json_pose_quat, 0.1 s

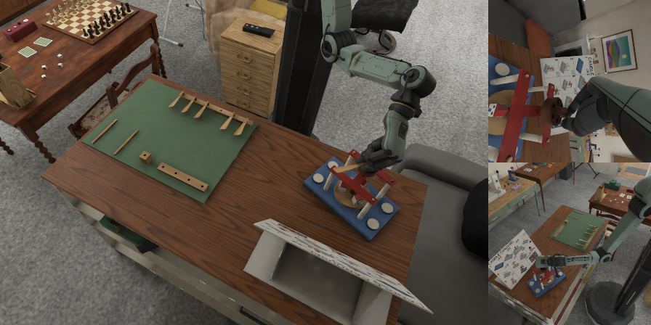R 610 332 1103, 30 -53 -79, 89 45 4, 0, tips 19 45 149, 22 67 151, 9 54 75, -14 51 67. Base. Camera 1226 194 1851, -53 -20 -82, -38 92 2
{"arm": {"position": [0.610, 0.332, 1.103], "rotation": [0.284, 0.504, 0.801, -0.153], "gripper": 0.000, "thumb": [0.019, 0.045, 0.149], "index": [0.022, 0.067, 0.151], "middle": [0.009, 0.054, 0.075], "ring": [-0.014, 0.051, 0.067]}, "base": [0.000, 0.000, 0.000]}

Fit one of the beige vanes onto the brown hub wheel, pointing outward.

{"arm": {"position": [0.610, 0.332, 1.102], "rotation": [0.283, 0.504, 0.801, -0.153], "index": [0.022, 0.068, 0.151], "ring": [-0.013, 0.050, 0.068]}}
